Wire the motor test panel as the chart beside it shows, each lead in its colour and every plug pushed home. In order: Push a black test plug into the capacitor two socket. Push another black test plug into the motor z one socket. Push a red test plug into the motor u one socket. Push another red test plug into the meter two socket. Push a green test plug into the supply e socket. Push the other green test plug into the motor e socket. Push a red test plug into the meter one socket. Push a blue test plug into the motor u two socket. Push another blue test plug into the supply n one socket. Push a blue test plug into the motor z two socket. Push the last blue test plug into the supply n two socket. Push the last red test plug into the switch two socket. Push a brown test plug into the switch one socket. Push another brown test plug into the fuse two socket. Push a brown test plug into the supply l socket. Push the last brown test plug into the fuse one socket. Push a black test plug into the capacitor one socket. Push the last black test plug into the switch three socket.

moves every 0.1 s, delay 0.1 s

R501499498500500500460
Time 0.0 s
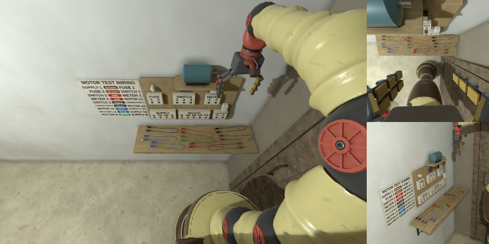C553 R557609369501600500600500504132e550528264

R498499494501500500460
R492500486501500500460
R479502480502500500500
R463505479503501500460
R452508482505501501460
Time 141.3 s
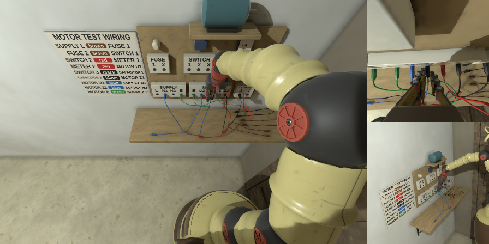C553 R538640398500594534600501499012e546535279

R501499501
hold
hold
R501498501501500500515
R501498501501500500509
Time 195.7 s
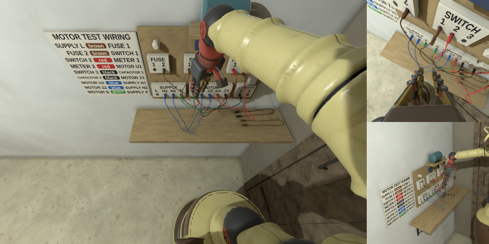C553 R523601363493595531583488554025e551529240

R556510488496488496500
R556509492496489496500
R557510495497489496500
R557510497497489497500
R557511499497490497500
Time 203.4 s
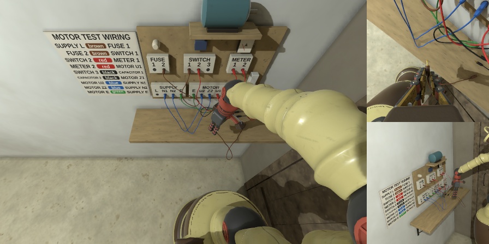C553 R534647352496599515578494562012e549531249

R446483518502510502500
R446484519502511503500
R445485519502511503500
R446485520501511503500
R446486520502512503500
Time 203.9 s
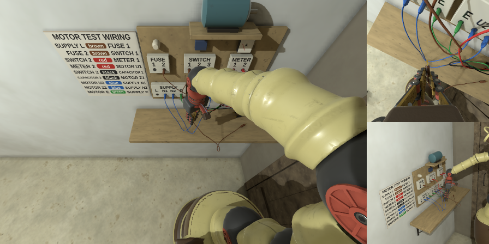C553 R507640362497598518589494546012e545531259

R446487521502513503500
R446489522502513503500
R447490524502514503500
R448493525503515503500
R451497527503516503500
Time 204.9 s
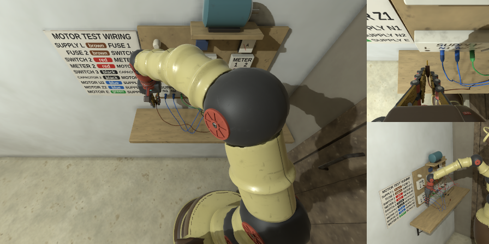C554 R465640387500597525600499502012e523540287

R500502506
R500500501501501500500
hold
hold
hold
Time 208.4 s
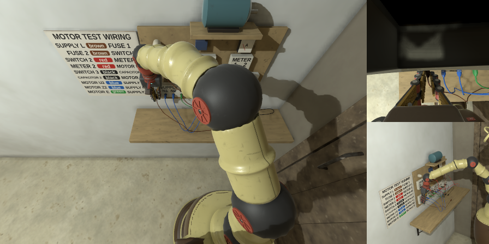C553 R465640397500597525600500500012e520543295

R501499502501500500515
R501499502501500500509
hold
hold
hold
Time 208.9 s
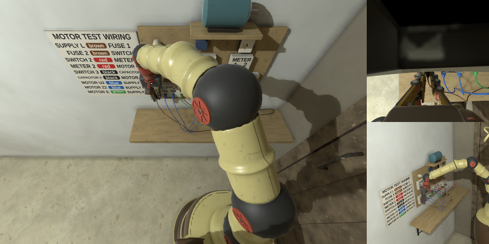C553 R465640397500597525600500500014e520543295

hold
hold
hold
R501494495
R502489491501501500500
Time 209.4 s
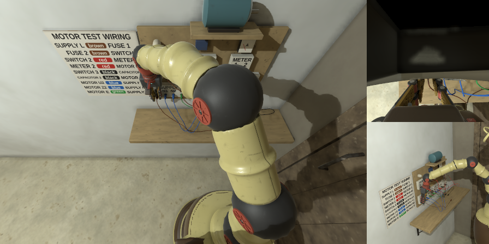C554 R465639397500597526600500500021e521543293

R506484482500504501504
R514483470499508502500
R523491462499513503500
R530504459499517503500
R535515460498518503500
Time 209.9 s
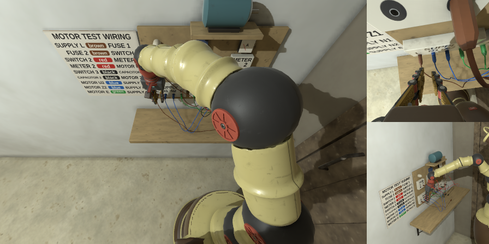C553 R473636382501597526599504483023e528536281

R537520463498518503500
R539521465498519502500
R541521466498519502500
R542520469499519502500
R545520471499519503500
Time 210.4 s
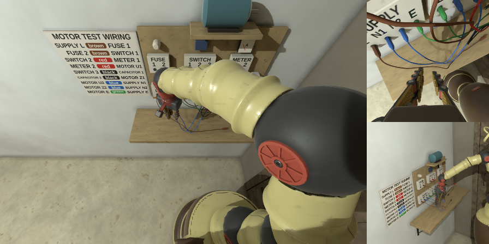C553 R493647365504597523587508452025e538533268

R547519474499519502500
R549518478499519502500
R549517482499519502500
R551516486499519502500
R552515491500519501500
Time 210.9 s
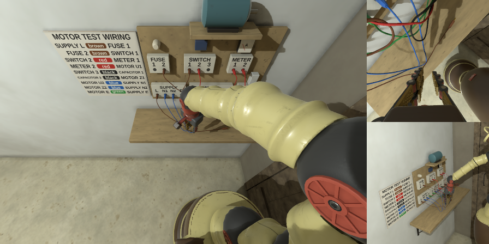C553 R517657355506598520566511425025e545533259

R553514496500519501500
R553511502500519501500
R554509508500519501500
R553509514500519500500
R551508521500518500500
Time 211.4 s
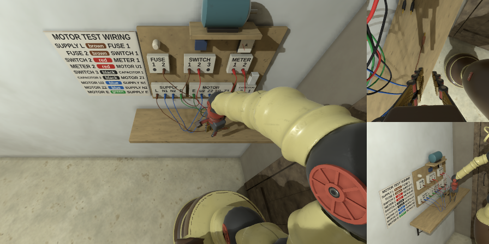C553 R544664357509598517537513408025e547534262

R544509527501515500500
R535512530501512500500
R524514527501509499500
R514511521501505499500
R506506513501502499500
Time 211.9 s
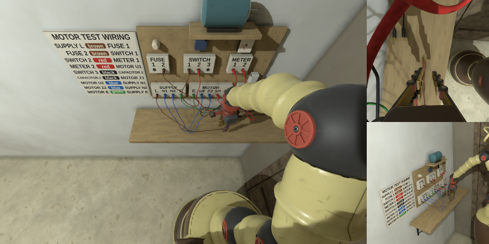C554 R560671369511598515517513402025e549537277

hold
hold
hold
hold
hold
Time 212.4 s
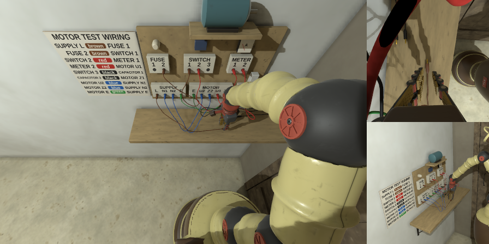C553 R560671371512598516517513402025e550538278

R499500500
hold
hold
hold
hold
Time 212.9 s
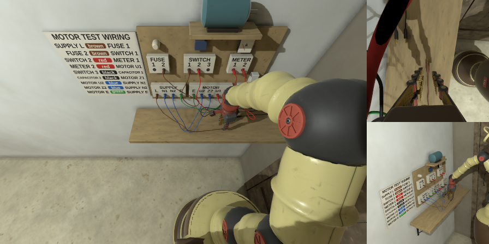C553 R560672371512598516517513402025e549538279

hold
hold
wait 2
R502503500
R503508501
R503513502
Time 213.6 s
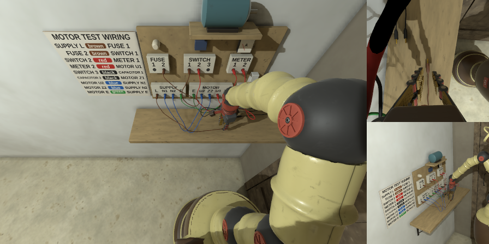C553 R560673372512598515517513402025e550539280

R503513502501500501500
R502512501
R502510500
R501507500
R501504500
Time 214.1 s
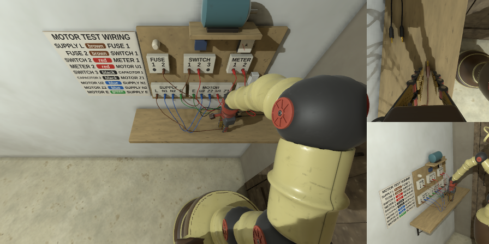C553 R561679373511598516517514402025e550541284

hold
R501503500500500500475
hold
hold
R501503499
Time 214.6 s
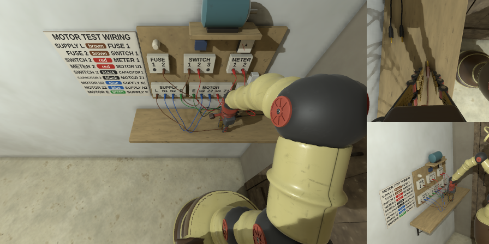C553 R561680373511598515517513402024e550541286

hold
hold
hold
hold
hold
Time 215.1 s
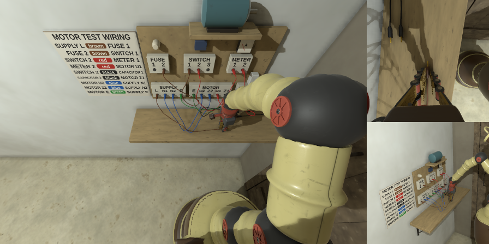C553 R561680373511598515517513402012e550541286

hold
hold
hold
R499493494501499500500
R497484487501498500500
R491470477501496500500
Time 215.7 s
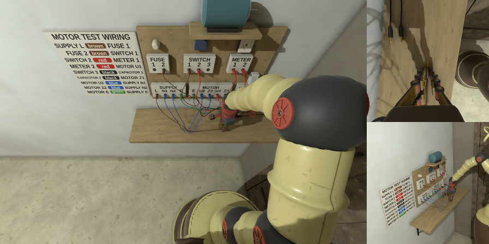C554 R560678370511598517518514403012e550539280

R484461470501494499500
R475459472501491499500
R467462478500488499500
R460465486500486499500
R457466492501484499500
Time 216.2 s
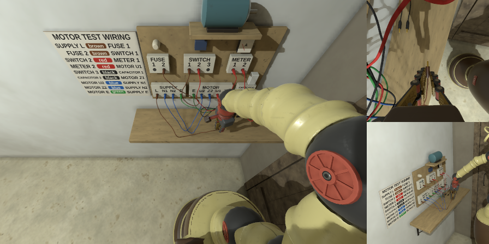C553 R547659359510597521535516408012e548533258

R455466496501482498500
R454466499501481498500
R454467501502481498500
R454468503502481498500
R454468504502481498500
